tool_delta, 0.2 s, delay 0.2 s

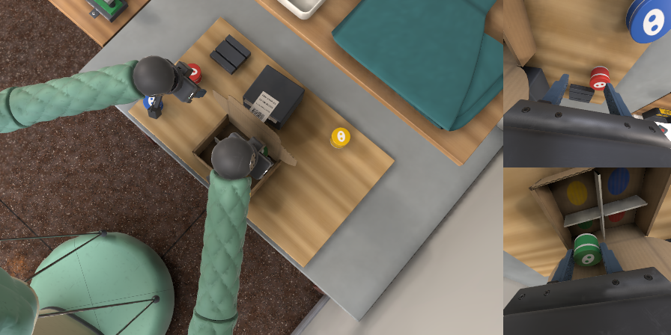R 10 1198 273, 24 94 26, -74 0 67, 47. L -157 1223 463, 26 92 28, -74 1 67, 66. Base. Camera 1314, 0 98 20, 100 0 0

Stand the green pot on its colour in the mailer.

R500500500500500500497 L490532508499500500500 B500500500
